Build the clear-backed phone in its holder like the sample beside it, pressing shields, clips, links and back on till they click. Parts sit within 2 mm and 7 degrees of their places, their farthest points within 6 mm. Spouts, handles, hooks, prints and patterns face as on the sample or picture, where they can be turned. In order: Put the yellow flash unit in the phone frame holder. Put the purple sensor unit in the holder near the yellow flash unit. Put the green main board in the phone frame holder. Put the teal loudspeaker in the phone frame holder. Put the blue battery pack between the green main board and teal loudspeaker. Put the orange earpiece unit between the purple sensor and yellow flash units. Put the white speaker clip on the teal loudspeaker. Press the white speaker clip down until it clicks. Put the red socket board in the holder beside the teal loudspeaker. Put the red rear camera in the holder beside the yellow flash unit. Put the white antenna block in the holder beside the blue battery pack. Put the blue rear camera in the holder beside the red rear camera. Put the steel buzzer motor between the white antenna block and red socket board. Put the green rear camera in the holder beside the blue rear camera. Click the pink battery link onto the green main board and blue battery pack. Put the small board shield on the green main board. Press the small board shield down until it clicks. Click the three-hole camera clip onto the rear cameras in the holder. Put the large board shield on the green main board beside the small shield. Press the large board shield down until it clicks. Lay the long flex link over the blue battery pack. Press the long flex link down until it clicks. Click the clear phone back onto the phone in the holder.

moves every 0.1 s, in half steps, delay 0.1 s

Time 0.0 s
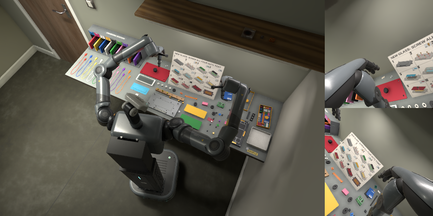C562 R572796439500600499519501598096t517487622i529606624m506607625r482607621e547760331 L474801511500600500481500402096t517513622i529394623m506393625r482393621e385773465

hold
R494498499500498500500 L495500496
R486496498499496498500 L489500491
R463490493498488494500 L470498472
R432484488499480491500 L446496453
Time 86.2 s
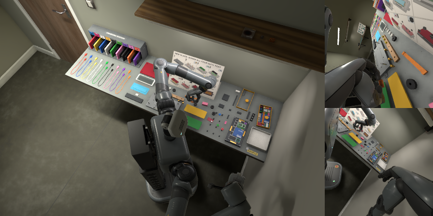C562 R560782290500597475550521584096t517487622i529606623m506607625r482607621e487772239 L527853448487585449598502478006t517471608i525440609m506456566r487459559e475790484

Re500500500 L520494463481486504500e514532502
L521496465482484503500e508530504
L520496466484484502500
L523498466484482502500
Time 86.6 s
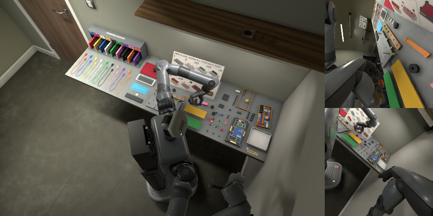C562 R561782290500597475550521584096t517487622i529606623m506607625r482607621e487772239 L532851440490577436599503488006t517471608i525440609m506456566r487459559e478797485

L524496468487482502500
L524498468488480501500
L523498471490478500500e496524498
L524498472490478500500
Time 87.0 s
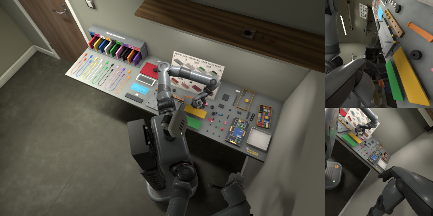C562 R561782290500597475550521584096t517487622i529606623m506607625r482607621e487772239 L537851433498570428600504501006t517471608i525440609m506456566r487459559e480802485

L526498474492476499500
L527500473494474499500
L527500473497474500500
L528498474499472498500
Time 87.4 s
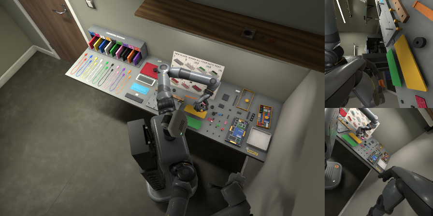C562 R560782290500597475550521584096t517487622i529606623m506607625r482607621e487772239 L543850427511565425598504518006t517471608i525440609m506456566r487459559e479806484

L528498477500470497500
L529500479502468499500
L532500479503466500500
L532502479504466502500
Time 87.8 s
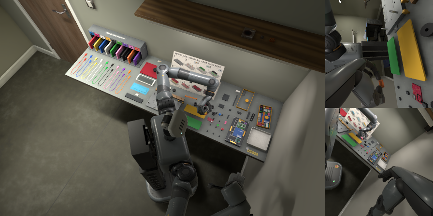C562 R560782290500597475550521584096t517487622i529606623m506607625r482607621e487772239 L550850422528566430592503540006t517471608i525440609m506456566r487459559e477806484

L533502481505464504500
L534502483507464503500
L534502483508462504500
L535502484509460506500
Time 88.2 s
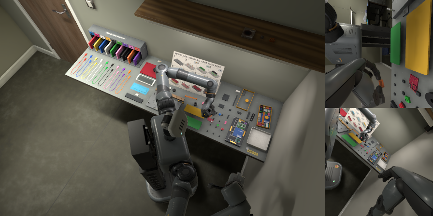C562 R561782290500597475550521584096t517487622i529606623m506607625r482607621e487772239 L558851418543569442578504562006t517471608i525440609m506456566r487459559e476804484

L538502485509458509500
L541502485510458510500
L541504485509458513500
L543504488509456513500
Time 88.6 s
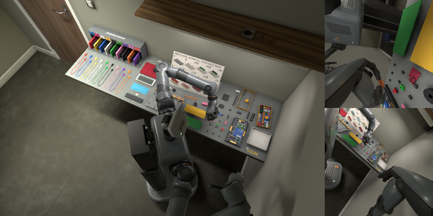C562 R560782290500597475550521584096t517487622i529606623m506607625r482607621e487772239 L567852415553576462556503583006t517471608i525440609m506456566r487459559e477801485

L545504490509452516500
L545504490509452519500
L547506490507452520500
L549506492505450521500
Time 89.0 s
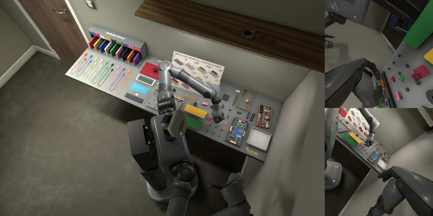C562 R560782290501597475550521584096t517487622i529606623m506607625r482607621e487772239 L576853414551585486524502597006t517471608i525440609m506456566r487459559e483799485

L550506494502448523500
L552506497500448524500
L555508497499448526500
L555508497496446525500
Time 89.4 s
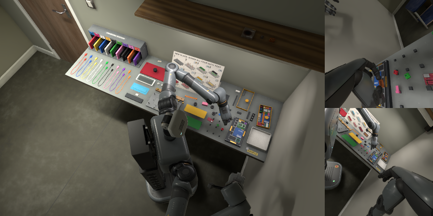C562 R560782290501597475550521584096t517487622i529606623m506607625r482607621e487772239 L586855413537593504487501599006t517471608i525440609m506456566r487459559e494805484

L554510500493446525500
L554510503492446526500
L552510504489444525500
L555510504485444523500
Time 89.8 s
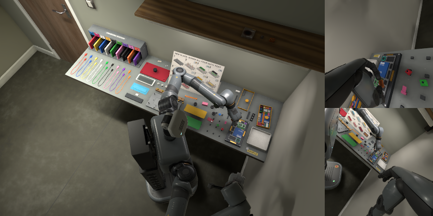C562 R561782290501597475550521584096t517487622i529606623m506607625r482607621e487772239 L597857413515598510449499586006t517471608i525440609m506456566r487459559e506812480

L554512506481444521500
L555516507478444521500
L550526508476446518500e528520480
L546540509478452514500
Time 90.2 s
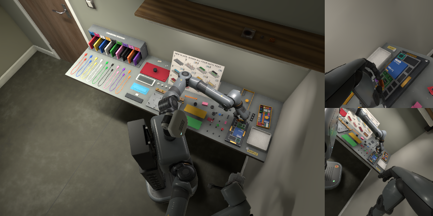C562 R561782290501597475550521584096t517487622i529606623m506607625r482607621e487772239 L608860414495600498419497558006t517471608i525440609m506456566r487459559e515818475

L536548509481460509500
L521540505489474505500
L510524500494488502500
hold
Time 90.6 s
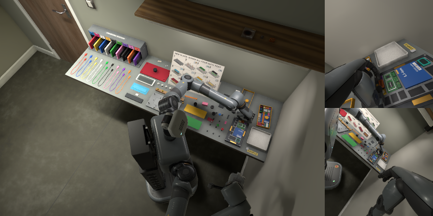C562 R561782290500597475550521584096t517487622i529606623m506607625r482607621e487772239 L616868415489598483406495533006t517471608i525440609m506456566r487459559e518823472

L500502500
hold
hold
L500500500504500499500
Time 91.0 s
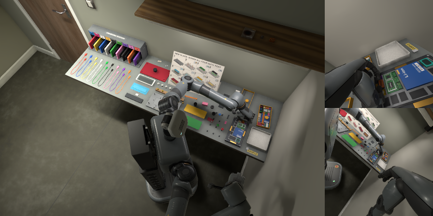C562 R561782290500597475550521584096t517487622i529606623m506607625r482607621e487772239 L617870415489598481405496531006t517471608i525440609m506456566r487459559e518824472

L501500502509500499500
L500502500
L500506500
hold
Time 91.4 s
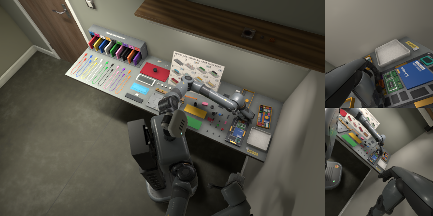C562 R561782290500597475550521584096t517487622i529606623m506607625r482607621e487772239 L617870415490598485405495531006t517471608i525440609m506456566r487459559e518824471

L500504500
hold
hold
hold
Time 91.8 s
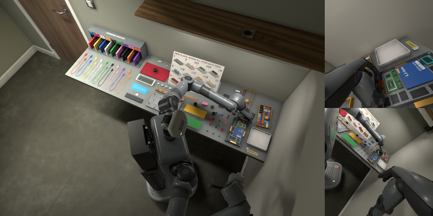C562 R560782290500597475550521584096t517487622i529606623m506607625r482607621e487772239 L617870415490598485405495531006t517471608i525440609m506456566r487459559e518824471

Li500503499r500499499
Lt500499500i500501500r500499500
Lt500501500i500499500r500501500
Lt500502500i500498500r500501501
Lt500503500i500497500
Lt500503500i500497500
